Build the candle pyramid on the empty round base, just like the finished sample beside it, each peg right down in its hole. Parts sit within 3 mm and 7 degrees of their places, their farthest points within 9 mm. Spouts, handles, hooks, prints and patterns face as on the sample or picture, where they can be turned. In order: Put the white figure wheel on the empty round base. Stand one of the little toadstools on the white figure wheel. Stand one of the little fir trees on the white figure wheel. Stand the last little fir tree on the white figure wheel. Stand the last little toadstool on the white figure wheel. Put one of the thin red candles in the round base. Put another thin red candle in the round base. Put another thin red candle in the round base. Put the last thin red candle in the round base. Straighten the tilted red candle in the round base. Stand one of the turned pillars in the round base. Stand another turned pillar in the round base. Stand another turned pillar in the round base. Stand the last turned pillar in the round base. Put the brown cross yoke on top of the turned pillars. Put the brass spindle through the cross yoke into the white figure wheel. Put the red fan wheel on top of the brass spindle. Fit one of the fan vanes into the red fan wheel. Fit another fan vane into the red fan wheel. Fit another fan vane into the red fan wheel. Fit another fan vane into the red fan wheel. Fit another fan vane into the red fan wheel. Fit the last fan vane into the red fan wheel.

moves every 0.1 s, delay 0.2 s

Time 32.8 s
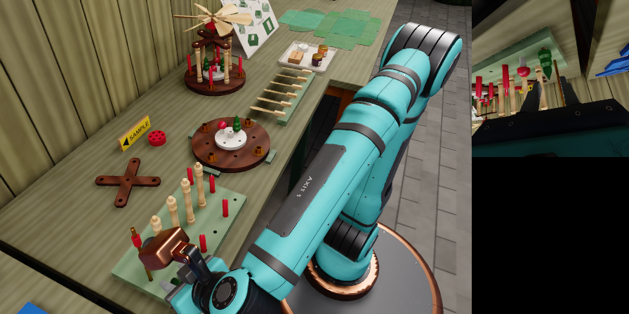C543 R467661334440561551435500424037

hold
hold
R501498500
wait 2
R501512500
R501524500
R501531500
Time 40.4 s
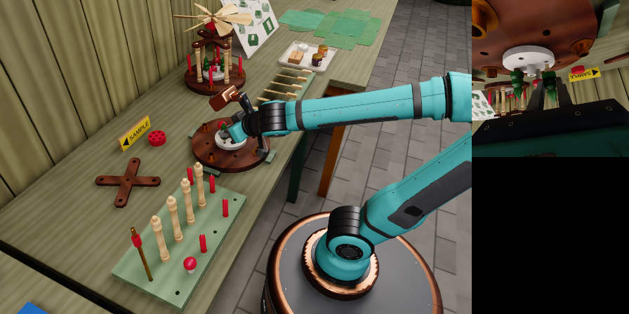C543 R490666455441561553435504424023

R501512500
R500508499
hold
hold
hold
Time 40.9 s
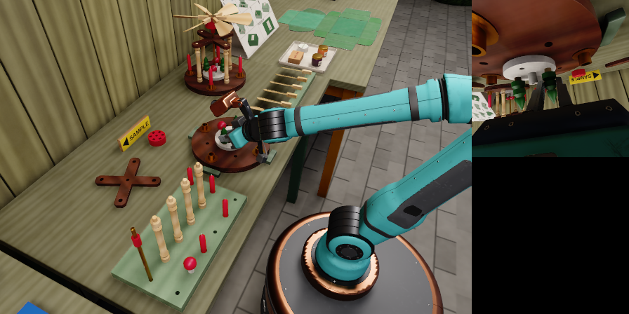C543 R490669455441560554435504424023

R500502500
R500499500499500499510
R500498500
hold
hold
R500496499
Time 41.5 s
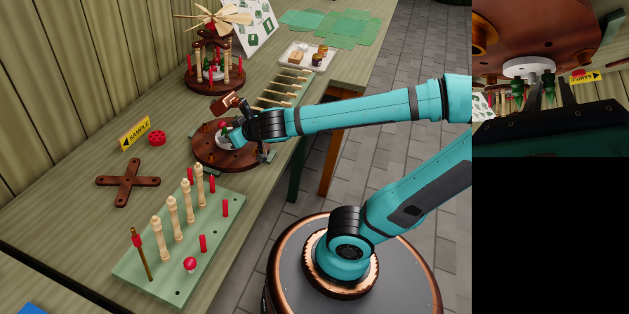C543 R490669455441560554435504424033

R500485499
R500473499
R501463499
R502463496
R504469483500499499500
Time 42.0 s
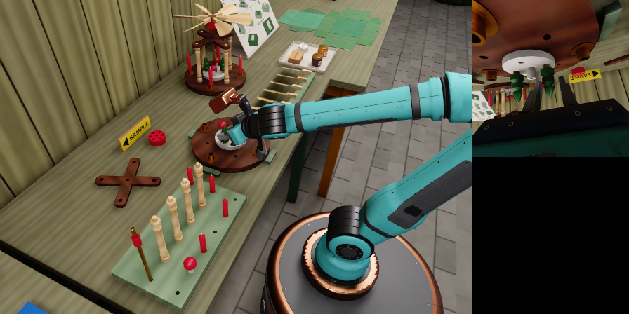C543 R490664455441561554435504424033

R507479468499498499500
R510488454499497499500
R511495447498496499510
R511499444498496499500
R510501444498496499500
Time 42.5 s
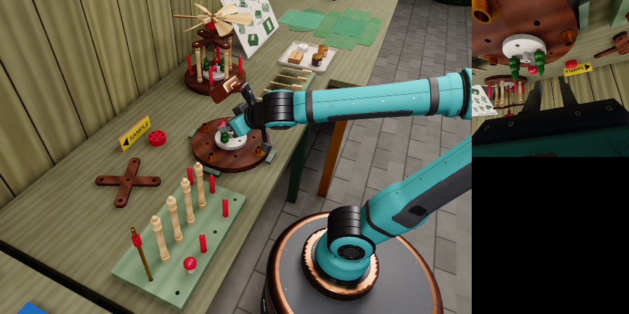C543 R492653444441562552437505423033

R510501445498496499500
R507501445498496499500
R505501445498496499500
R501502444498496499500
R499502442498496498500
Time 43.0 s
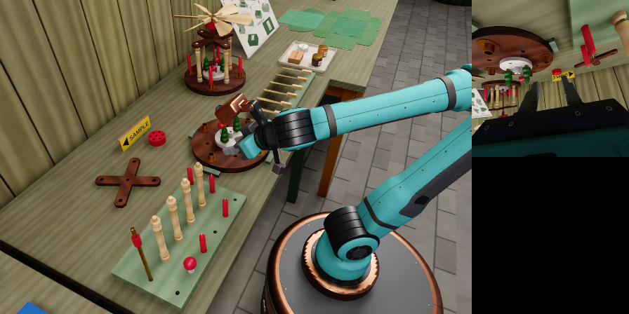C543 R497653420439564547441503419043

R495502439498496498500
R491502436498496498500
R486503433498496498500
R482503433498496498500
R478503433498496498500
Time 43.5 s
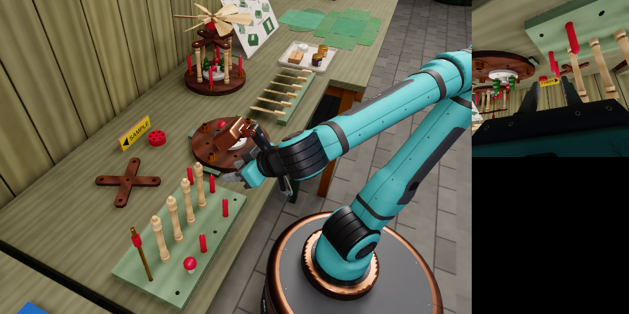C543 R495654395438566542446503416043

R474502435498496499500
R471503436498496499500
R469505438498496499500
R469509441498495498500
R471516445497495498500
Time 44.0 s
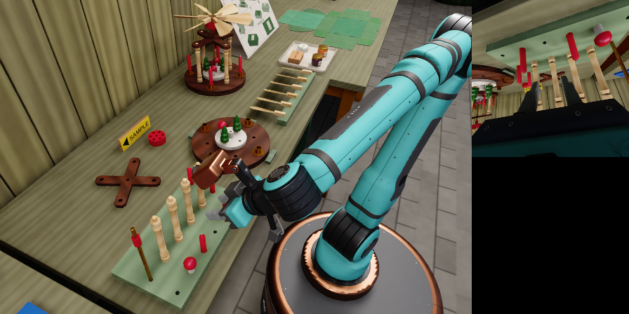C543 R483655365437568537451502413043

R477522455498495499500
R485527470498497499500
R493524484499498500500
R498515495499499500500
hold
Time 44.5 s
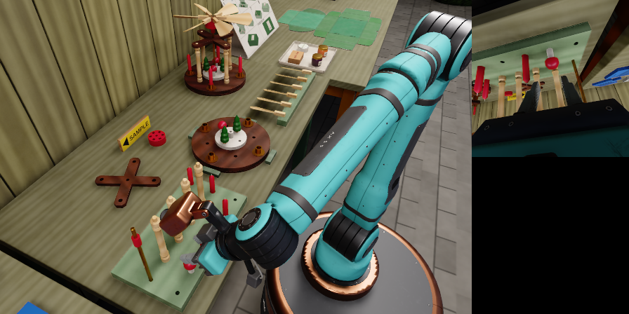C543 R474663348437570532456501410043

hold
hold
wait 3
R503498500
hold
hold
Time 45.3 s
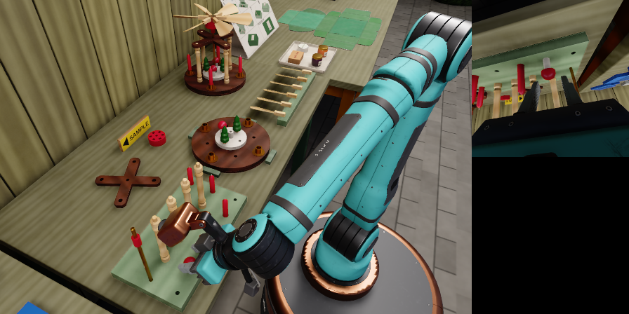C543 R473666347436571531457500410043

hold
R501507500
R501515500
R501518500
R501515500
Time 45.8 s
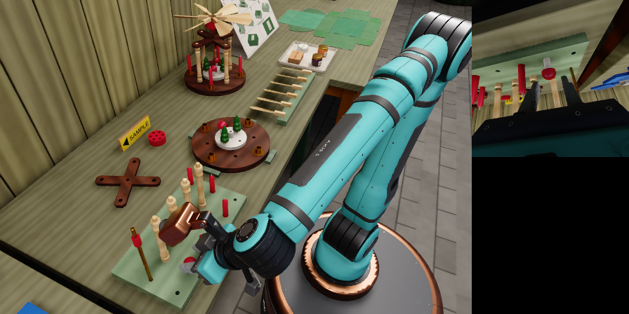C543 R474667347436571531457500410043

R501509500
R501504500
R501501500
hold
R502499500500500500473
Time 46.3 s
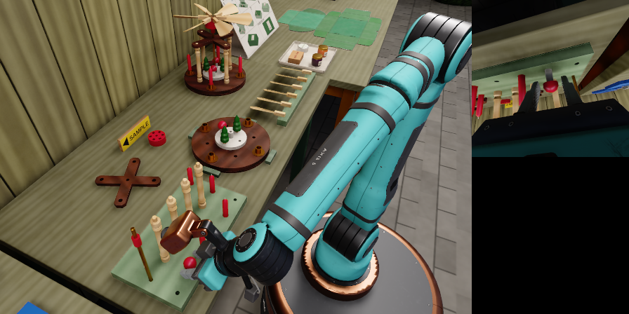C543 R474673347436571531457500410043

hold
hold
R501499500
R501494500
R501484500
R501477500
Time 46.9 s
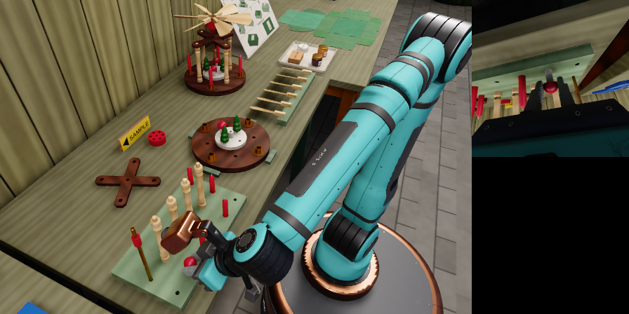C543 R474673347436571531457500410028

R501475500
R501481501
R501488500
hold
hold
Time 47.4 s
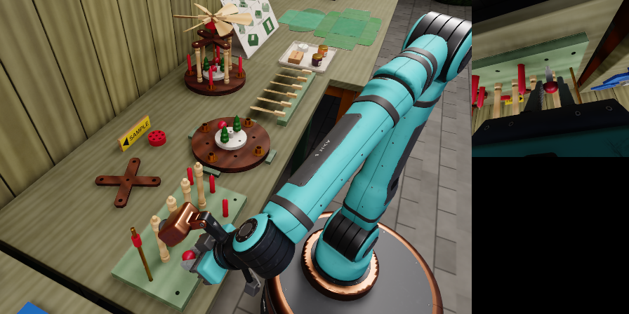C543 R474665347436571531457500410028

R502499500
hold
hold
R503481503
R505464508
R510452520500500501500
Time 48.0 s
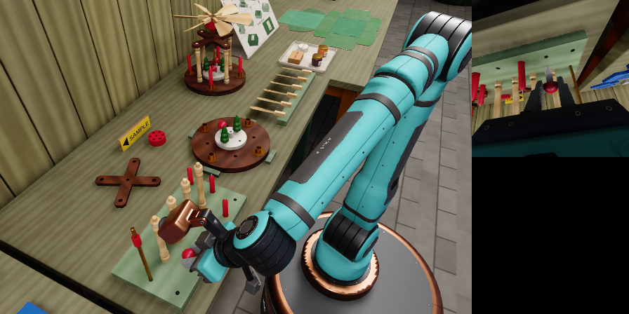C543 R474663347436571531457500410028

R516454533
R522466547
R526479555501500501500
R528491560501500501500
R528499561
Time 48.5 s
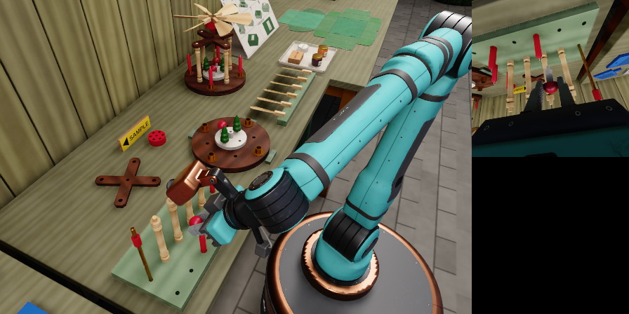C543 R480647362436570531457500410028

R527503562
R526505563501500501500
R523504563
R521504561
R517504557501501501500
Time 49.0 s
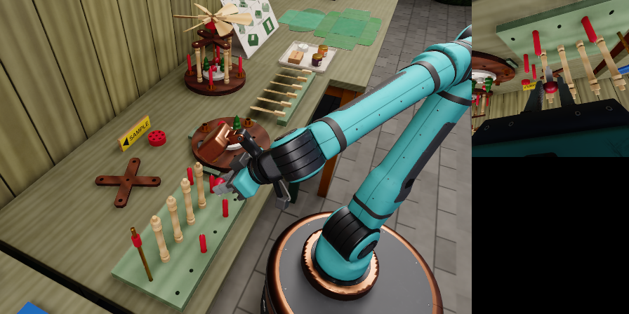C543 R492648389435569531457500410028

R514504552
R512503549
R510503546
R508503544
R506503543501500501500
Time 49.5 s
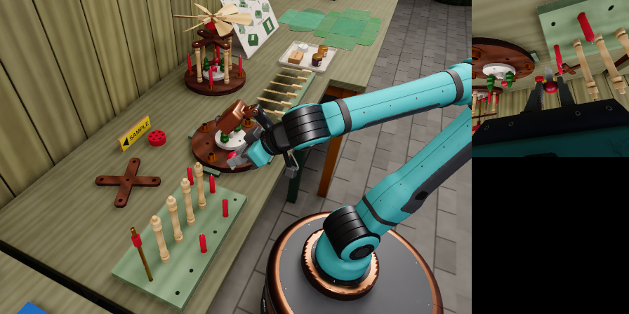C543 R499650415434569531457500410028

R505503543
R504503543
R504502542
R503504543
R502505543501501500500
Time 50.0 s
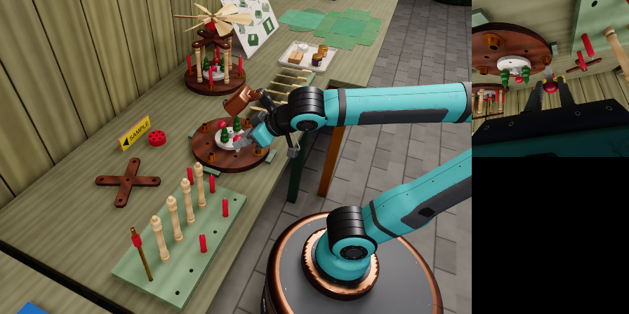C543 R501652431434568531457500410028

R502506544
R502511545
R503517548501500501500
R502524541
R502528529
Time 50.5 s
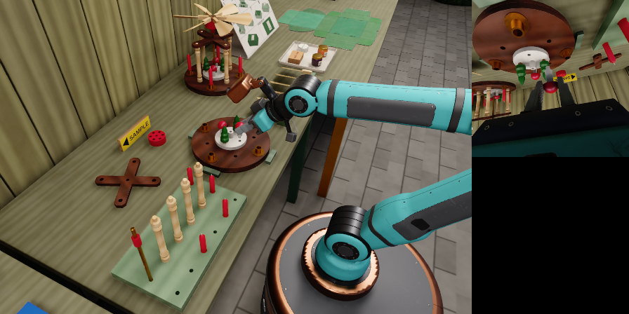C543 R502656450433568531457500410028

R501525515
hold
hold
R500500500
hold
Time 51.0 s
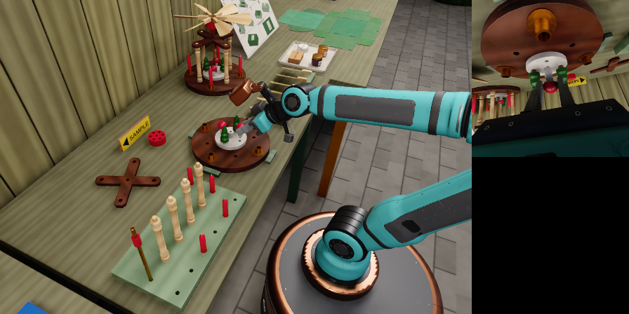C543 R503664458433567532457500410028

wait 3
R499500499
hold
hold
R500500500
hold
hold
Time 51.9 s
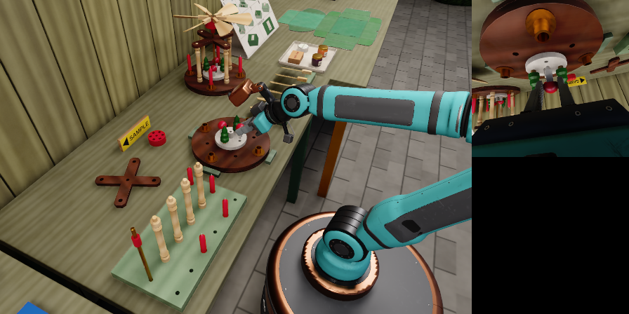C543 R503664458433567532457500410028

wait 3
R500503500
R500507500
R500510500
R500511500
R501513500
R501515500
R500512500
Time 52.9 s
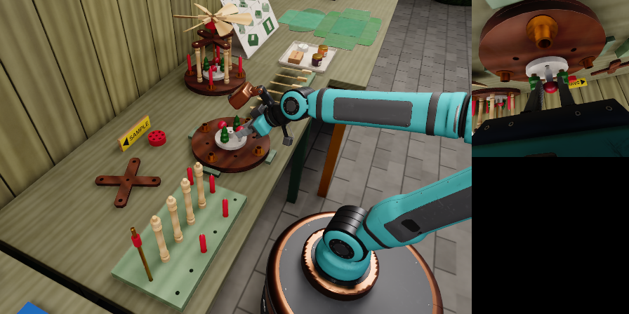C543 R503668458433567532457500410028

R500508500
hold
hold
R500502500
R500499500500500498510
R500498500
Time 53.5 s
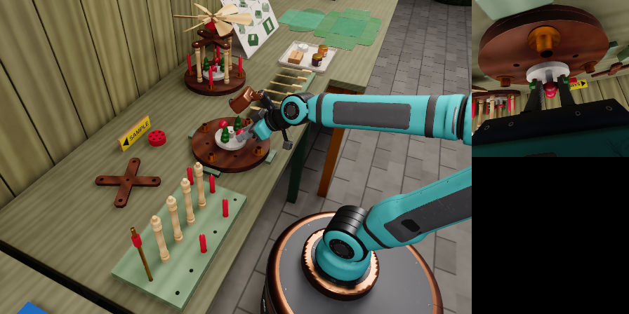C543 R503670458432566532457500410031

R500497500500500499500
R500498500
R500497500
R500486500
R499474499499500499500
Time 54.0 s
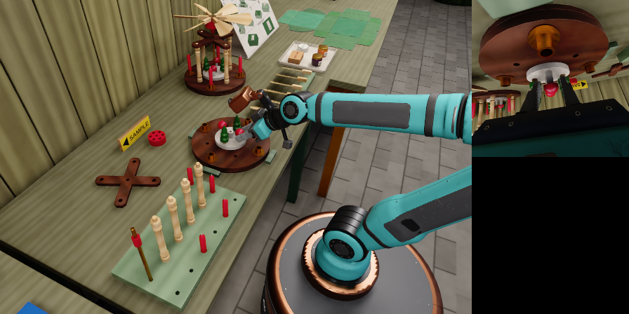C543 R503670458433567532457501410038

R495469493498499496500
R488474485496499491500
R479483475493498486500
R472489466492498482500
R466493460491497480500
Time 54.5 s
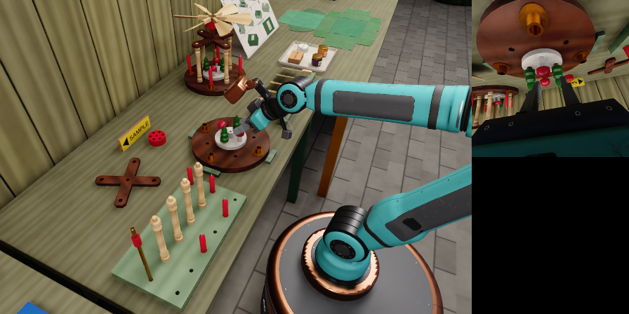C543 R499660453439574529458501409038

R463494455491497479490
R462496453490497479500
R461496452490497478500
R462497452490496478500
R462498453491496478500
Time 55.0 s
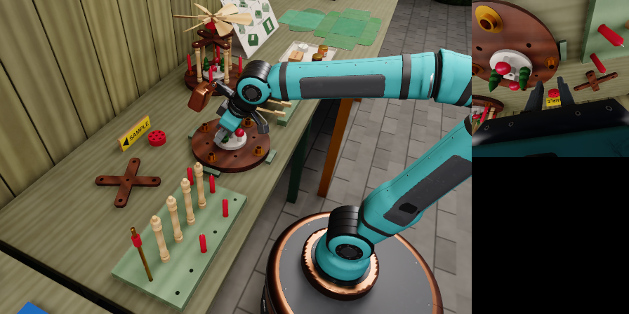C543 R482657433467593514462501407028

R465500455491496479500
R469502458491497480500
R477507468492498483500
R485511478494498487500
R493510489
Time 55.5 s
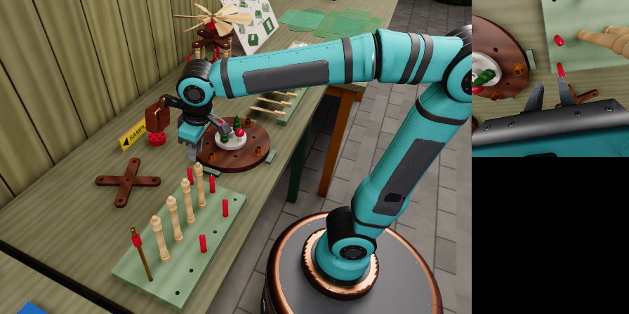C543 R469658417493600503466501406028

hold
R501501499
hold
hold
hold
hold
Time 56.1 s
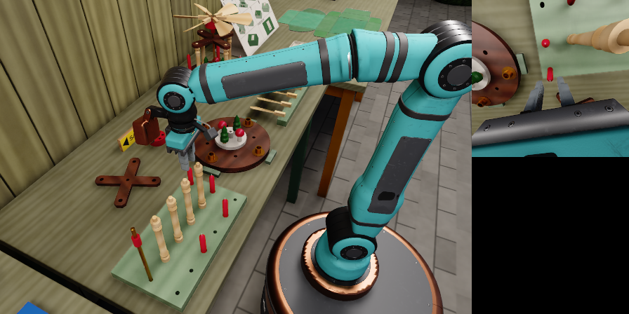C543 R467661414500600500468500405028

hold
R502498500
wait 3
R501511500
R501522500
R501527500
R502522500
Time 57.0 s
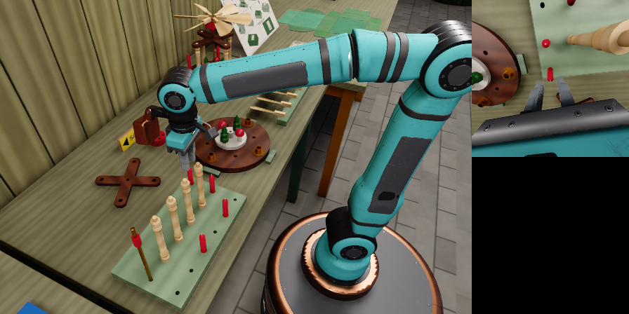C543 R467664415500600500468500405028

R502514500
R502507500
R501503500
hold
R501499500500500500481
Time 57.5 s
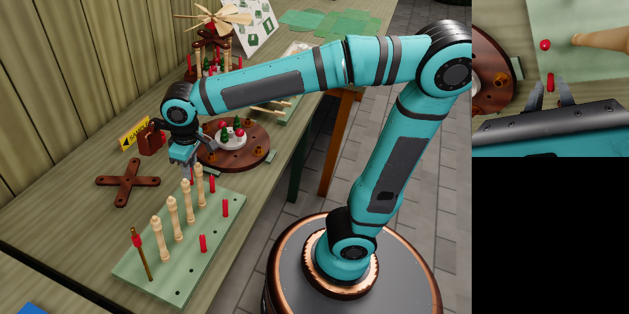C543 R468670415500600500468500405028

hold
hold
hold
R501497500
R501486500500500500495
R501474500
